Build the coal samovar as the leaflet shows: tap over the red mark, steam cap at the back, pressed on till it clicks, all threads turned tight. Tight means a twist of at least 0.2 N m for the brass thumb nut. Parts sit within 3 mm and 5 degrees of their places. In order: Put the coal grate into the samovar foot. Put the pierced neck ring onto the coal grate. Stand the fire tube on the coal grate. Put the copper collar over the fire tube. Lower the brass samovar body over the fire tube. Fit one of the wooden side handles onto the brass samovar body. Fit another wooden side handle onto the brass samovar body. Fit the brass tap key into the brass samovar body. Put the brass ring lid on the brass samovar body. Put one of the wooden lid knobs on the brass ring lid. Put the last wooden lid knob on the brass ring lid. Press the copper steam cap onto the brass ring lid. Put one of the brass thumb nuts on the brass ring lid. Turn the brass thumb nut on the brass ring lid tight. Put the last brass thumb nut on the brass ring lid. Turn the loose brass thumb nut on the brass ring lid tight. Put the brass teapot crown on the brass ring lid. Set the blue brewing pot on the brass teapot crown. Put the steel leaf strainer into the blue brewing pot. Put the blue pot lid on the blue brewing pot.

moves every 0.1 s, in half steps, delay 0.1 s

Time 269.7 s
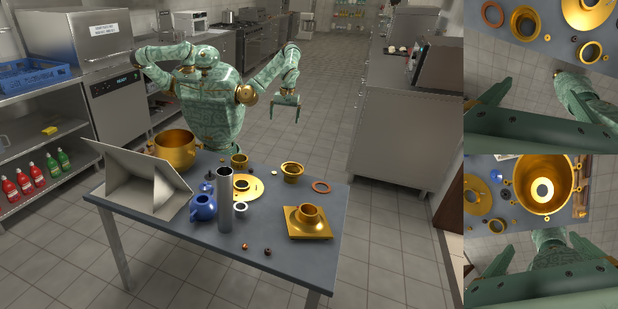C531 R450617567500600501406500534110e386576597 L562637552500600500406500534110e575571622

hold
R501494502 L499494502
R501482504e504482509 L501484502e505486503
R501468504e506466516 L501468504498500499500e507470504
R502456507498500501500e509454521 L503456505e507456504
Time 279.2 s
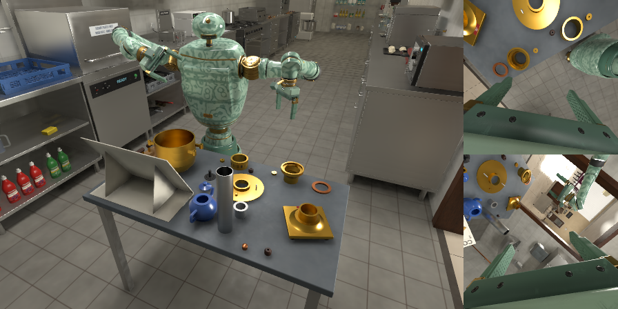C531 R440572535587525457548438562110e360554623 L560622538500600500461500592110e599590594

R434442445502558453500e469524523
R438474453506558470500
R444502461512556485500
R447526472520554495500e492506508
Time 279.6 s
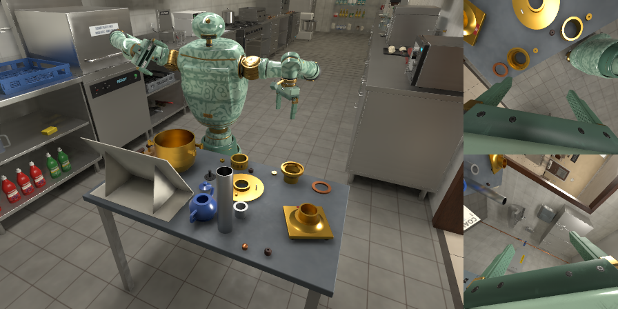C531 R427563524566505425550423539110e354558627 L560622538500600500461500592110e599590594

R446548486526550503500e495504505
R445568496534546511500e496506501
R448586501539540518500e501510490
R455600507543534526500e503518480
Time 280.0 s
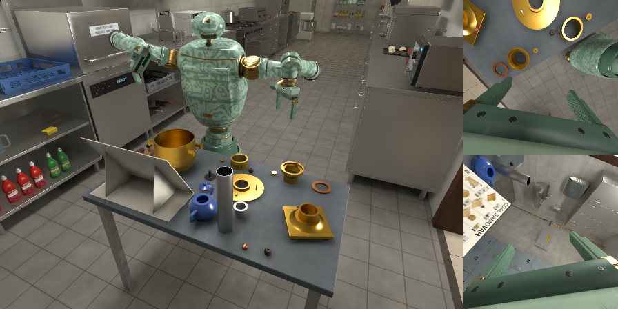C531 R414577521532528409563422498110e352560628 L560622538500600500461500592110e599590594

R461602517545526533500e507520473
R462596525546516537500e507522473
R464584534548506539500e505530472
R468576541550494540500e505532472
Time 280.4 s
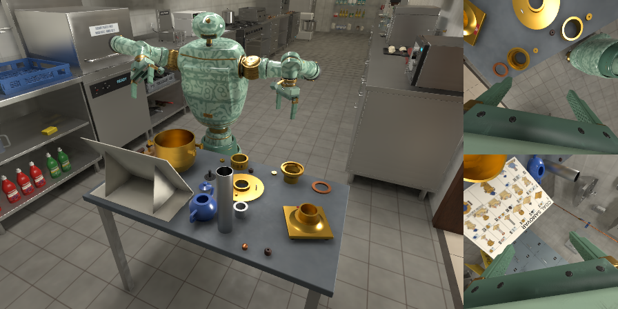C531 R407595525511558419576443469110e353564624 L560622538500600500461500592110e599590594

R475568549552484538500e505532474
R481558555551474536500e504534476
R488552561550466532500e506532477
R491544560547462527500e505530481
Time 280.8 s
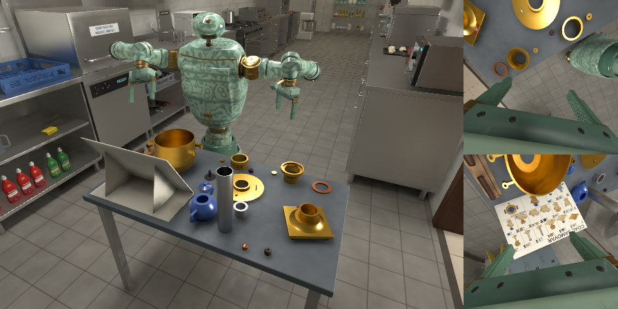C531 R402610537500586449594482470110e354573618 L560622538500600500461500592110e599590594

R491534558544458522500e504528485
R492526554539456516500e504526486
R493520550536456513500e504530486
R493516544532456511500e503528488
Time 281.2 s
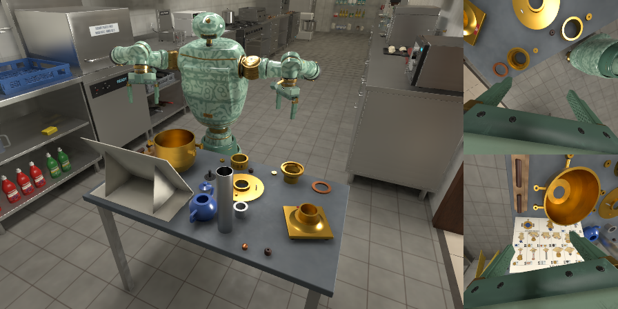C531 R400616549499597476600500499110e354580616 L560622538500600500461500592110e599590594

R494512538527456507500e505522489
R494508531521458506500e504520491
R495506526517462505500e504518491
R494506521516468502500e504514493
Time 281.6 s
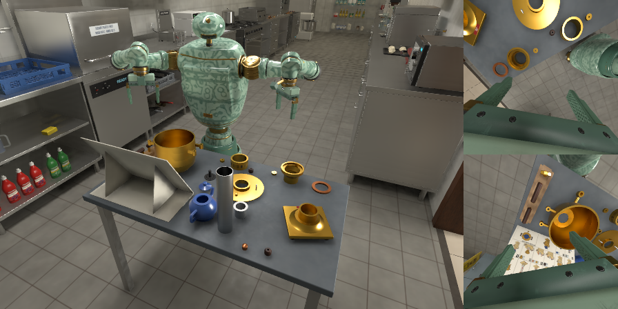C531 R398618556500600492595503530110e355584614 L560622538500600500461500592110e599590594

R494504515512474501500e504512493
R495502513510478501500e501510498
R497502510506484500500e501508498
R498500506504490501500e500504500
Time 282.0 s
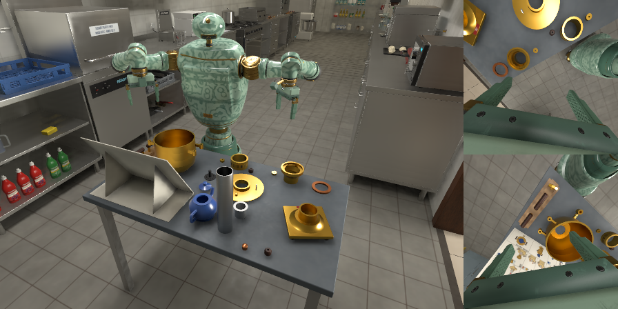C531 R397619558500600499589500545110e355586613 L560622538500600500461500592110e599590594

hold
hold
L496502499500500500460
L478512496499504502460
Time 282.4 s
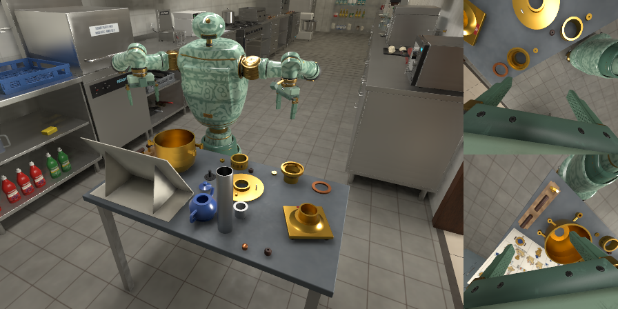C531 R397619559500600500588500547110e355587613 L559622538500600500461500592092e599590594

L454524492499506504460
L427538485498510506470
L406550480498512508500
L394556478496512507500e466528441
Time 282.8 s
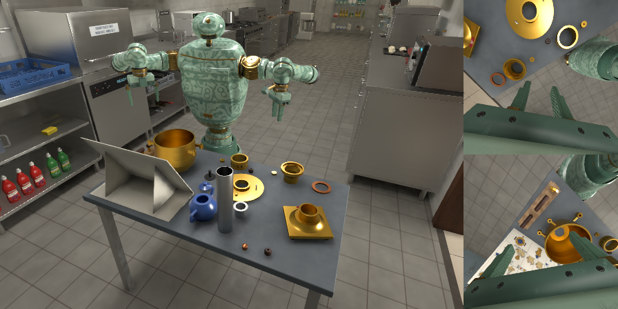C531 R397619559500600500588500547110e355586613 L545630535496600499468499595040e595595586

L390560479496514509500
L390560477496514509500
L390562477497514510500
L390562477497514510500
